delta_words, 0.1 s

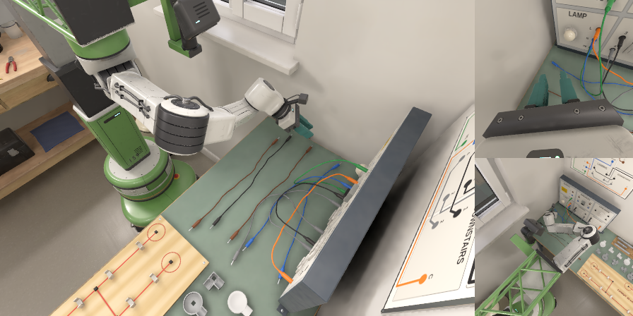R 233 623 560, 76 64 -11, -14 -1 -99, 26. Base. Camera 1691, -2 81 58, 100 2 0

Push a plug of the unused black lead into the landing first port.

R left 27 down 47 away 40 ccw 16 B500500500
